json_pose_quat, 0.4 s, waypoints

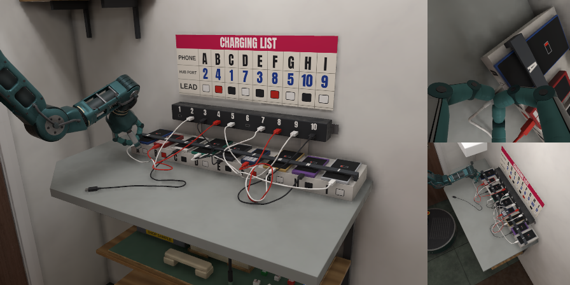R 545 237 51, 43 23 -87, 76 -61 22, 5, tips 0 -15 137, 1 1 131, -13 7 136. Base. Camera 146 -1018 491, 46 82 -33, 87 -50 -3
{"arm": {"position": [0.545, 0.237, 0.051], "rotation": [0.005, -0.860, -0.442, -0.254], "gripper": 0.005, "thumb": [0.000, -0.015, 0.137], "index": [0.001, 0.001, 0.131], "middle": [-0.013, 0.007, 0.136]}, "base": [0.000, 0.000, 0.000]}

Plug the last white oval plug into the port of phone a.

{"arm": {"position": [0.549, 0.239, 0.051], "rotation": [-0.002, -0.859, -0.443, -0.257], "gripper": 0.000, "thumb": [0.000, -0.009, 0.132], "index": [0.000, 0.000, 0.130], "middle": [-0.003, 0.002, 0.129]}}
